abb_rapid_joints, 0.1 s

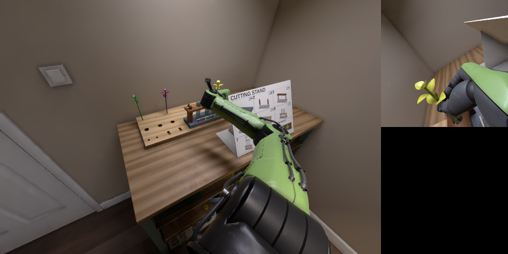R joints 9 70 89 -82 155, 474 -721 193, 71 -59 -38, -65 -76 -2, 0, tips 15 38 125, 16 54 126, 6 44 68, -10 41 61. Torso joints 648. Base. Head -49 40. Camera 106 -64 553, 51 -57 -64, -75 -66 0
MoveAbsJ [9.4,70.0,88.9,-81.8,155.0], vmax, fine, tool0;
g_MoveTo 0.0;
Set_thumb [14.9,38.2,125.2];
Set_index [16.2,54.4,126.0];
Set_middle [6.5,43.8,68.0];
Set_ring [-10.2,41.5,60.8];
Set_torso [648.4];
Set_base [0.0,0.0,0.0];
Set_head [-48.6,40.1];

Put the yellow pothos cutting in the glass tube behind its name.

MoveAbsJ [7.4,70.0,88.7,-80.0,156.5], vmax, fine, tool0;
Set_thumb [15.5,45.1,123.2];
Set_index [17.1,48.7,124.0];
Set_middle [6.5,43.8,68.3];
Set_ring [-10.2,41.0,61.1];
